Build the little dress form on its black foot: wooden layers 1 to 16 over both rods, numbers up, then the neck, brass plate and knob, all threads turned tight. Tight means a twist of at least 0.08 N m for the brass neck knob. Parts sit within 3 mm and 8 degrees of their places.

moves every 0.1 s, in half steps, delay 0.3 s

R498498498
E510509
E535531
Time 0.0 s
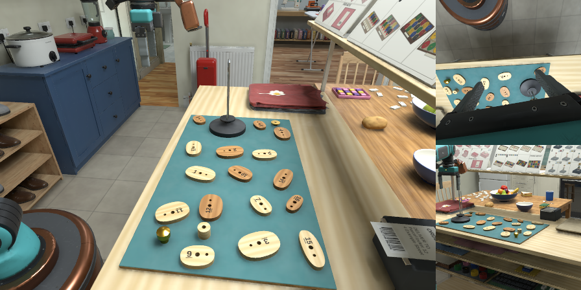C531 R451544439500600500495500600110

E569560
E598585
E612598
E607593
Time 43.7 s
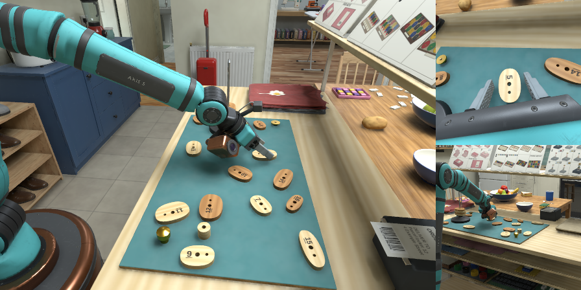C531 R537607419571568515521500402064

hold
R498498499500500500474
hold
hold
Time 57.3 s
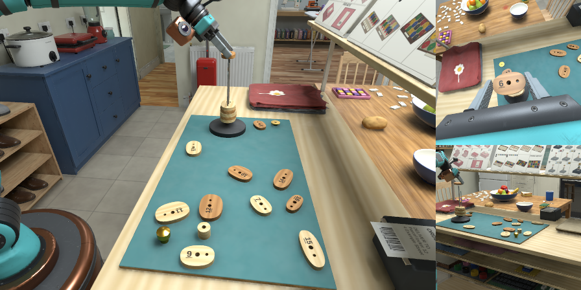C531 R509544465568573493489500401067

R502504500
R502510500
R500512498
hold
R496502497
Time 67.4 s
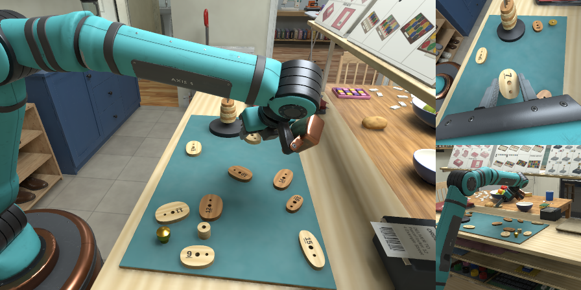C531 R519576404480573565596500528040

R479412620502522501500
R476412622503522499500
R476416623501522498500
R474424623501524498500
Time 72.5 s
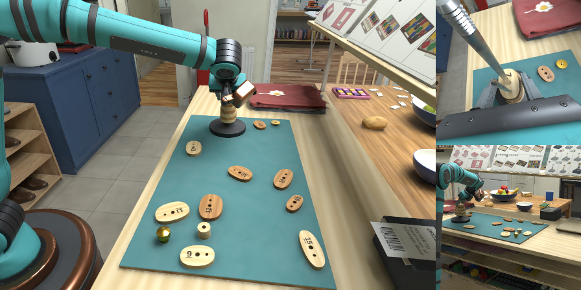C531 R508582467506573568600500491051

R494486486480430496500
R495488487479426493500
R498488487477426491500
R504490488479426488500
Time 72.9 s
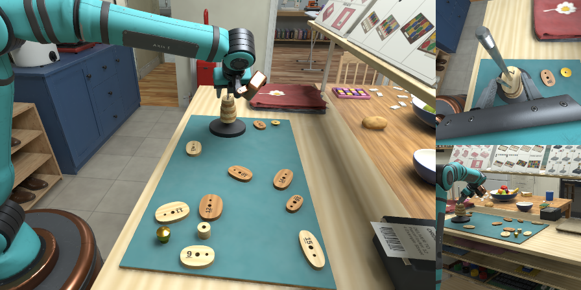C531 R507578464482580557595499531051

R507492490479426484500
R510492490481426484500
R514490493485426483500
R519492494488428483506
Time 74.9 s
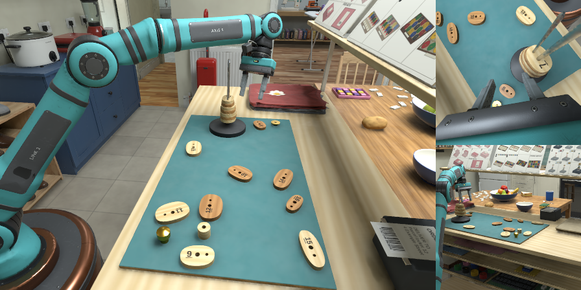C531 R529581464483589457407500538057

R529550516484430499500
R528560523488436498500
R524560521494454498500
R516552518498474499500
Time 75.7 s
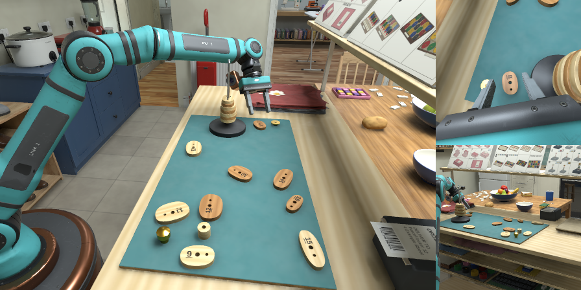C531 R539600470519580443405499469057

hold
R500518493
R502536487500498500500
R502544487
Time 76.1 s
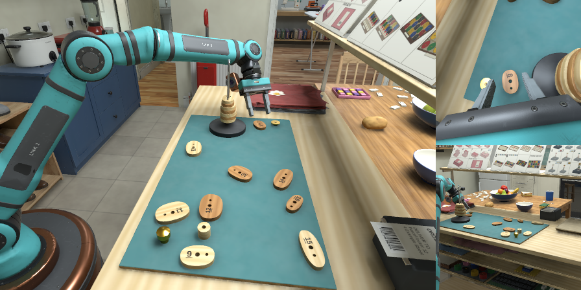C531 R538600470519580443405500469057

R501536491
R500524497
R498516499
hold
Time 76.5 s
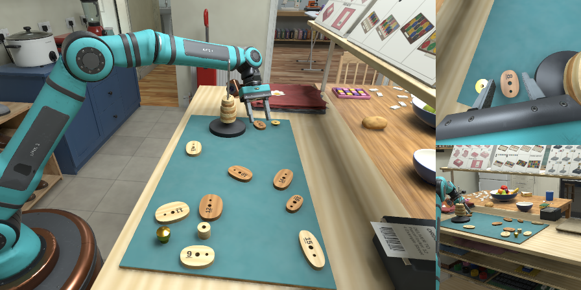C531 R539607468519580443405500468057

hold
hold
R498498499500500500473
hold
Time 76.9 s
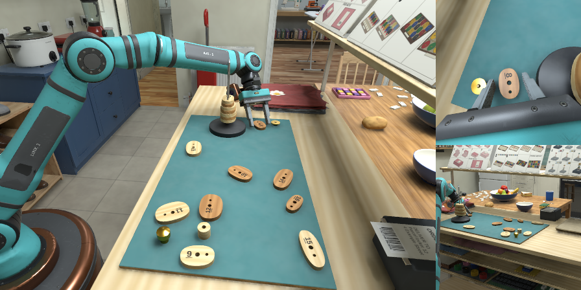C531 R539609469519580443405500468057

hold
hold
R498496496
hold
hold
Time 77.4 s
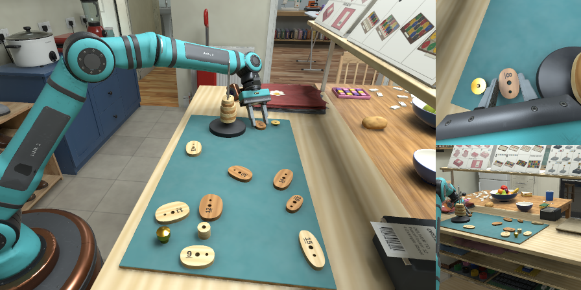C531 R539610469519580443405500468041

R498496499
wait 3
R496472499501504498500
R493446500503512500500
R482418505506528502500
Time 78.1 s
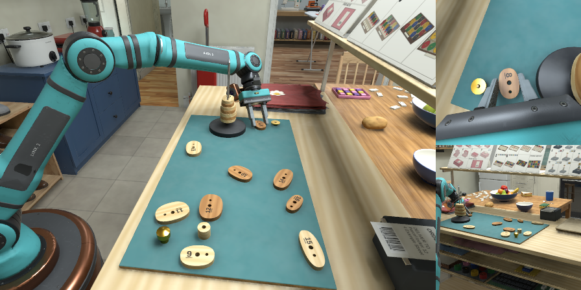C531 R539610468519580443405500468041

R476408508511546502500
R469412512516562501500
R470422514522572500500
R470434516527574498500
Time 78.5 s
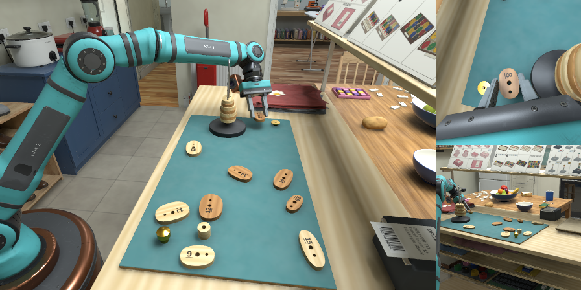C531 R537597470509582444401500484041

R472440517528574496500
R472442519528572491500
R474442519527572487500
R478442520524574485500
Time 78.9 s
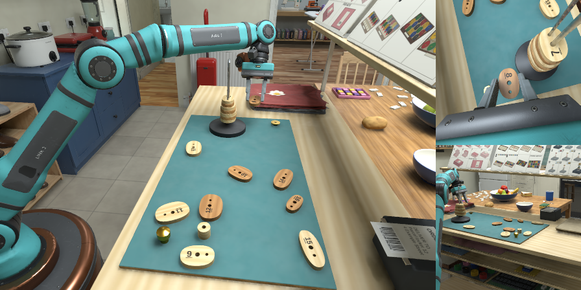C531 R531584473487590459405501531041

R479442517521576483500
R480444516516576484500
R480446514511574484500
R482444511507576486500
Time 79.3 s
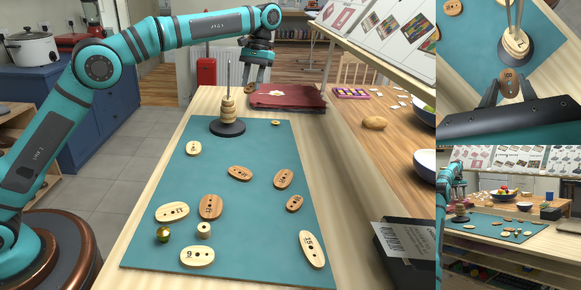C531 R527574477482597482431500572041

R481446508505576490500
R480446503503578497500
R478448501501578502500
R478452500501576509500
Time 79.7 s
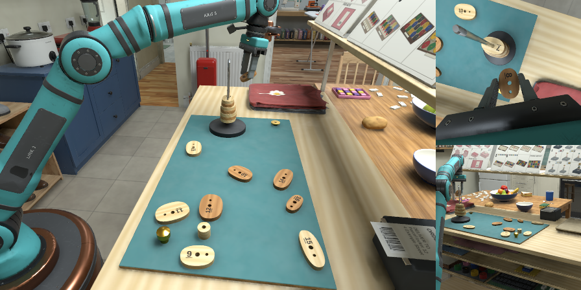C531 R524564480485599496475500597041

R476456497502576514500
R477458494506574518500
R476460490508574520500
R479462488512574522500
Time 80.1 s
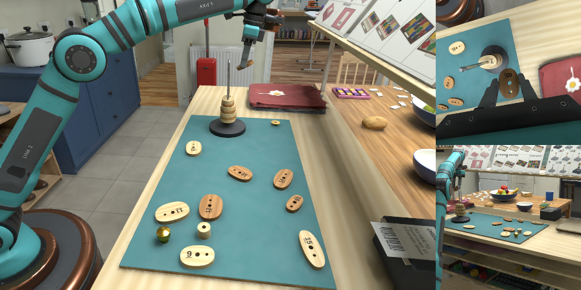C531 R520554480480598507532500595041

R477464488518572522500
R479468486522572520500
R481470483524572518500
R482474480525572515500
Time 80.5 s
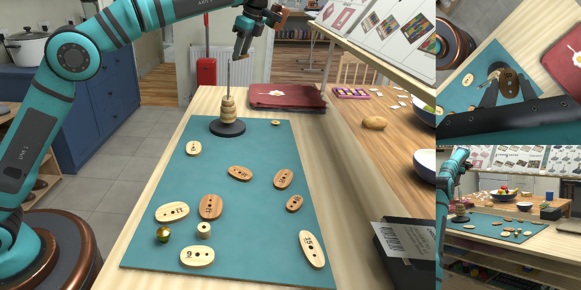C531 R516548479474594524568500573041

R483478475524572510500
R480482467522572507500
R477488458519568502500
R476500455512550500500
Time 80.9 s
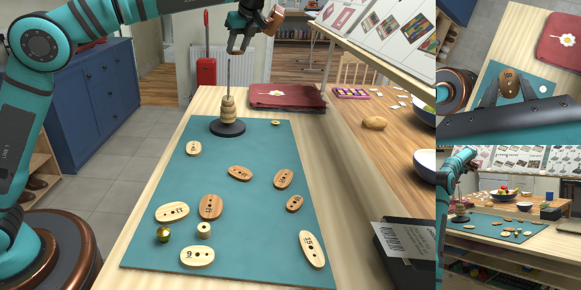C531 R513543475485584552596501527041

R476510461505530498500
R485512476501514498500
hold
hold
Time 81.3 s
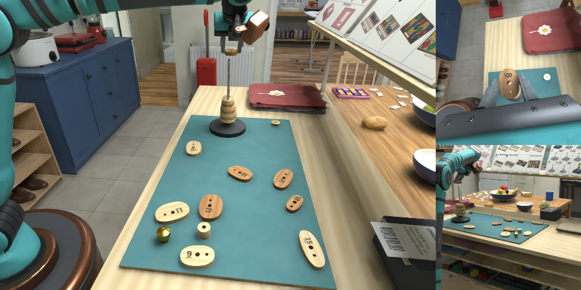C531 R509544468500580560600500499041

hold
hold
hold
R499494498
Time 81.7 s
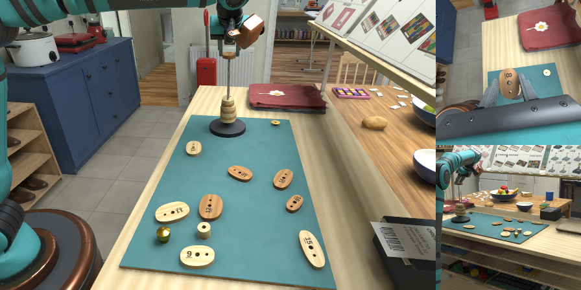C531 R508545467502580560600500496041

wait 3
R496500499
R496504501
R496510501
R498512499
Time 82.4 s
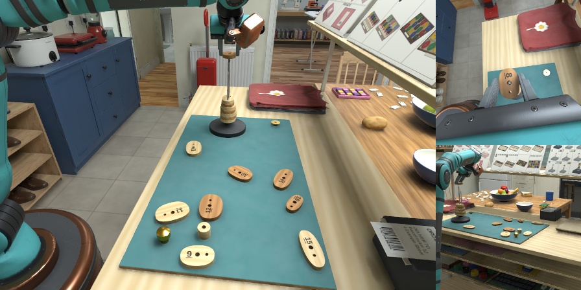C531 R508544467502580560600500496041

R499508498
R499502498
hold
hold
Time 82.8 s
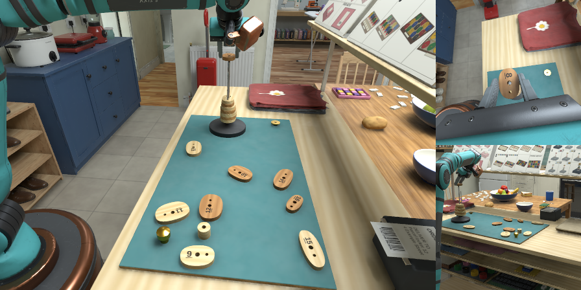C531 R508547467502580560600500496041

R498510499
R498528499
R498556499
R497578497
R497594497
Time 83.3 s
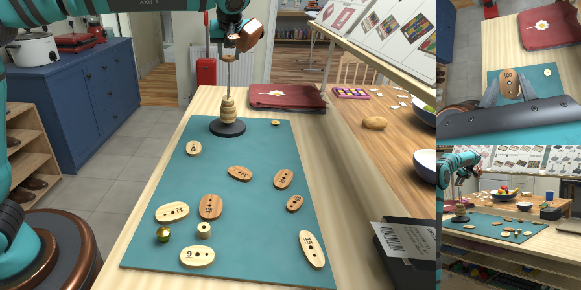C531 R508548467502580560600500497041

R499598498
R499590498
R499574498
R498550499
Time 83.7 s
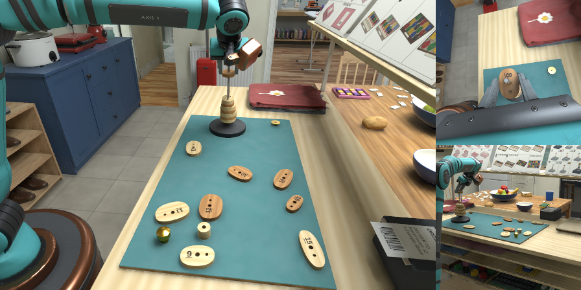C531 R508564467502580560600500497041

R498532499
R498516499
R499506498500500500511
hold
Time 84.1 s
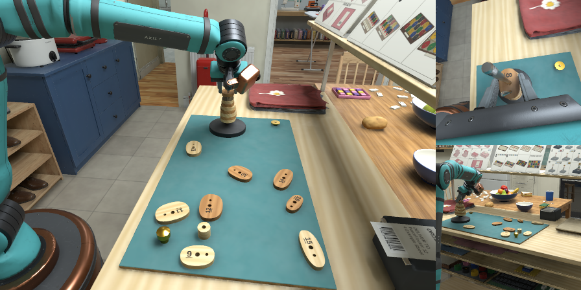C531 R508578467502580560600500497041

hold
hold
hold
hold
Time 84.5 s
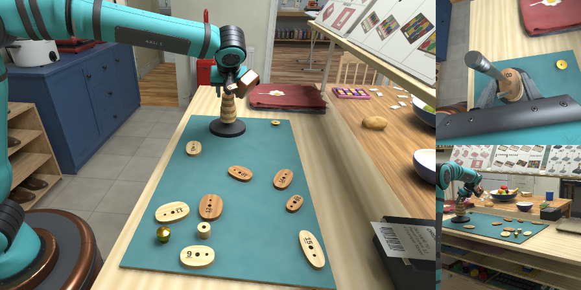C531 R508579467502580560600500497052

R497492474500498500500
R494490445500496500500
R493492405500486500500
R491500379498474499500
R489508360496462499500
R485514354494452500500
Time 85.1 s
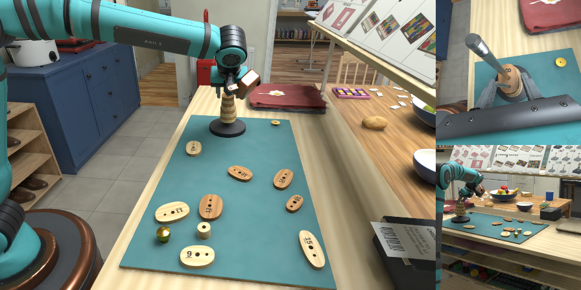C531 R508578461501580560600500499052

R481516352492444499500
R481518351492440498500
R475520351492436497500
R474520350494434498500
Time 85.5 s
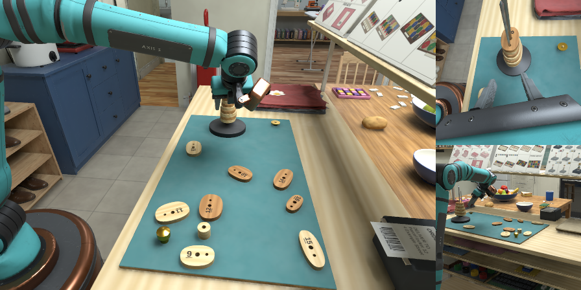C531 R505581431484582555596499529052

R471518350497432500500
R469518349498430501500
R468518348500430504500
R468516350501432506500
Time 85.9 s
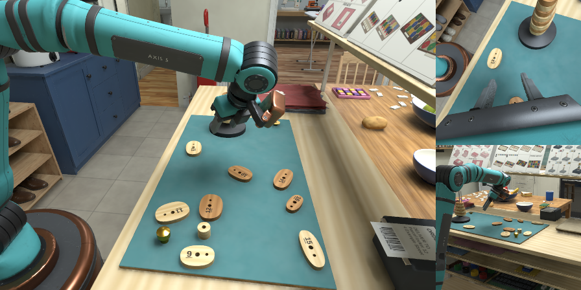C531 R501584406468584544579499561052

R472520351501436508500
R473522350502440508500
R477526352501448506500
R478528353498456506500
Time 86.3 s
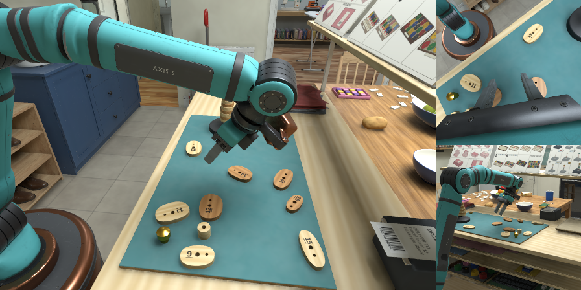C531 R496588377450582526545499589052

R480532359498468504500
R483534367498478502500
R487532393498486502500
R490522425
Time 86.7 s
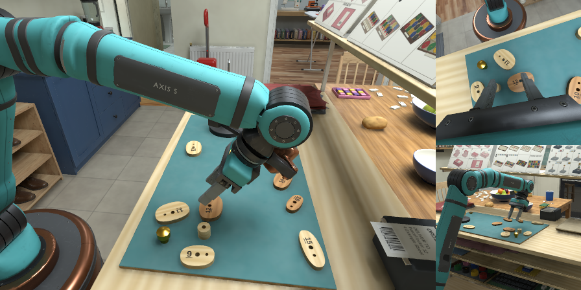C531 R491594346441580508513499599052

R494512462
hold
hold
hold
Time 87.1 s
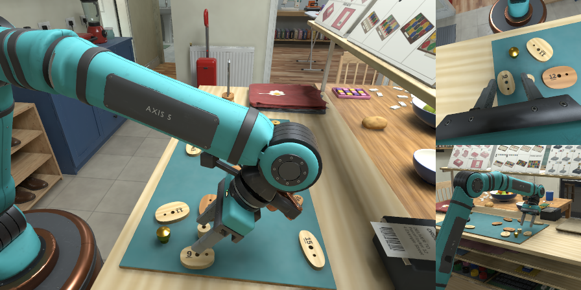C531 R489599330440580505507499600052

hold
hold
R499498504
hold
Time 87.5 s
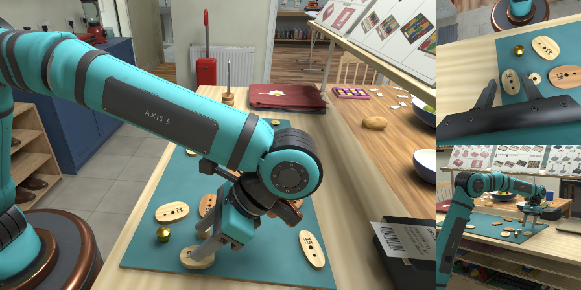C531 R489600329440580504507500600052

R499498504
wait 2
R492518500
R487536501
R487544501
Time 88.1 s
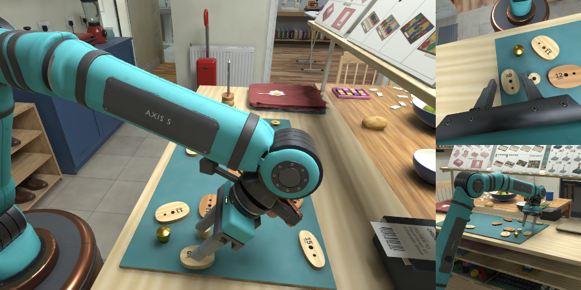C531 R489600330440580504507500600052

R491536502
R495526503500498498500
R498516501
hold
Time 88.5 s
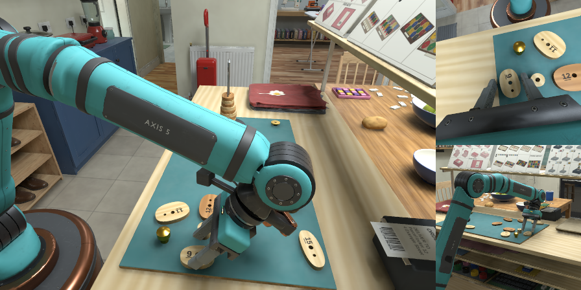C531 R487607330440580504507500600052

hold
hold
R498498501500500500481
hold
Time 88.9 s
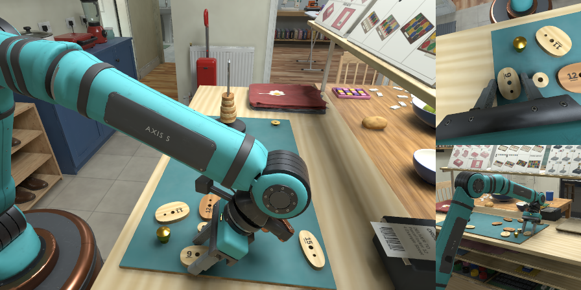C531 R487610330440580504506500600052

hold
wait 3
R500472510
R500446525500502500500
R503418556499508498500
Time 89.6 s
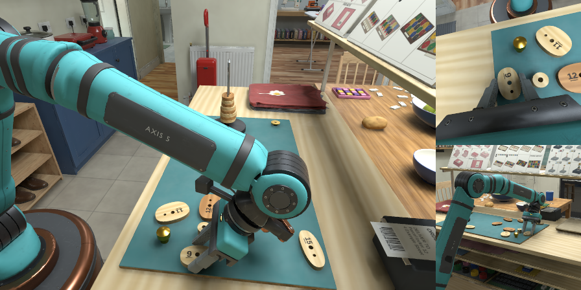C531 R487610330440580504506500600044

R507404586499516498500
R512402611499526494500
R516410624498536487500
R517416629497546483500
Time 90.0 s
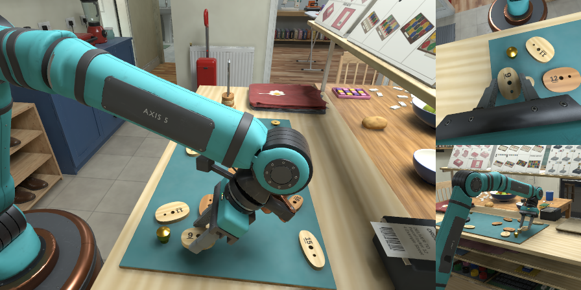C531 R488597339441581506511500599044

R517420633494552479500
R521422635493554478500
R522424636492554480500
R523426635491554483500
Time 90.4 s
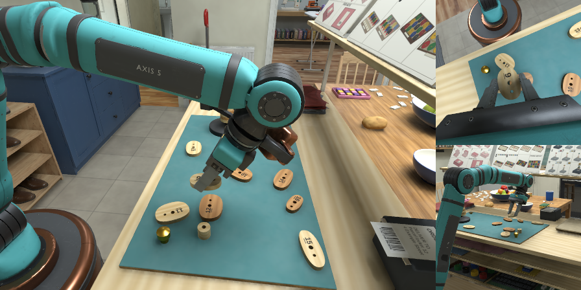C531 R492581362453586518537501593044

R523428634492556487500
R522428636496558491500
R522430637499560496500
R521432640505560502500
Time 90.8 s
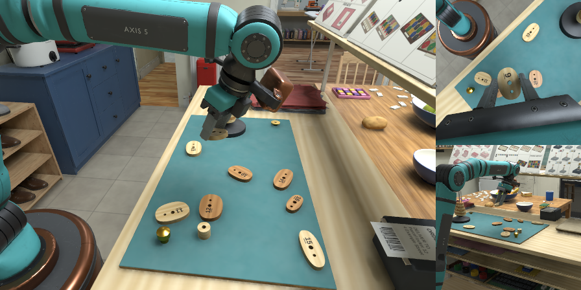C531 R496567388471592525567501574044

R521434641512562505500
R521440645520564506500
R521444648526564507500
R521450651530566503500
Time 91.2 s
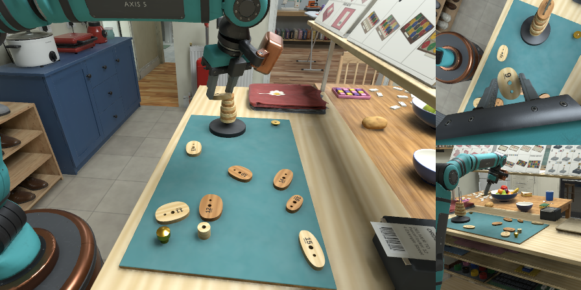C531 R501553418484591538593500538044

R524458651529564501500
R521468648522554500500
R518482640515542499500
R515498613509524498500
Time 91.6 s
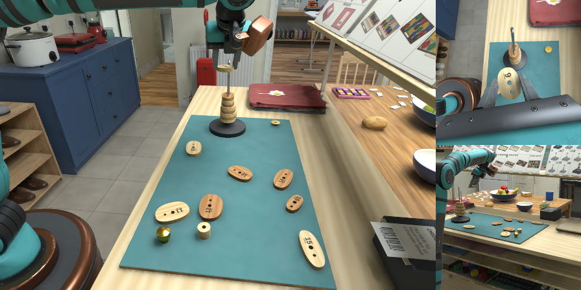C531 R506544446502583556600500497044

R510508579
R504508541
hold
hold
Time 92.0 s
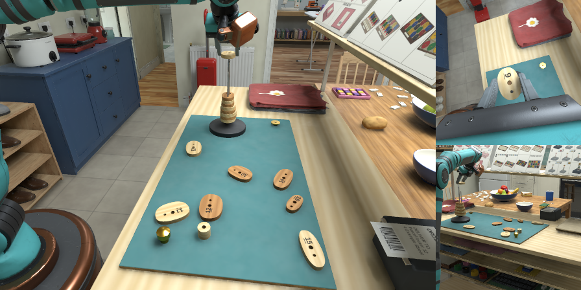C531 R508544466510580559599500483044

hold
hold
hold
hold
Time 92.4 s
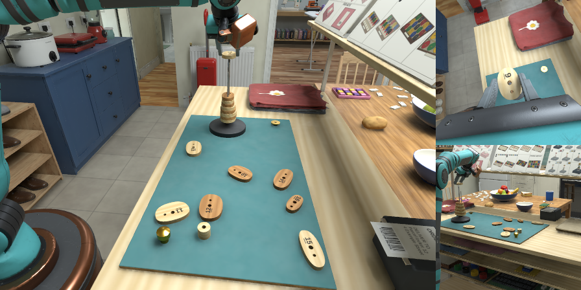C531 R508544467510580559599500483044

R499498496
hold
R499496496
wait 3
R496502500
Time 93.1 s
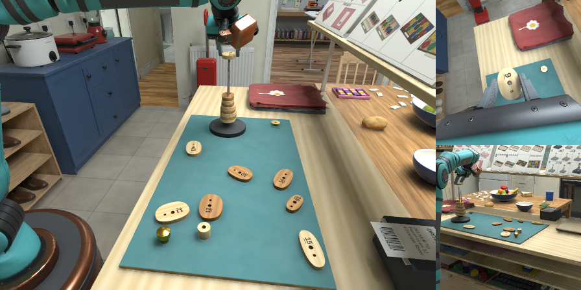C531 R508544467510580559599500483044

R496506501
R496510501
R498510500
R498506498
R498502498
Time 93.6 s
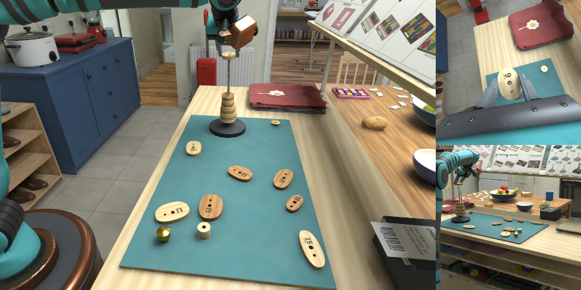C531 R508545467510580559599500483044

hold
hold
hold
R498510498
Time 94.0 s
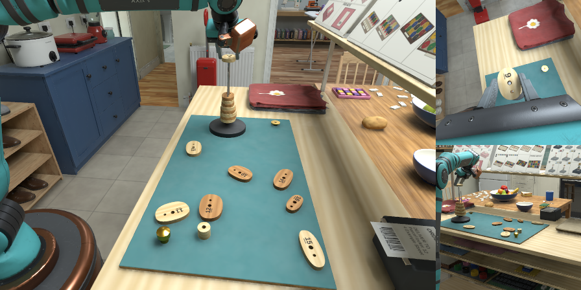C531 R508547467510580559599500483044

R498526498
R498550498
R498570500
R498586498
R498592498
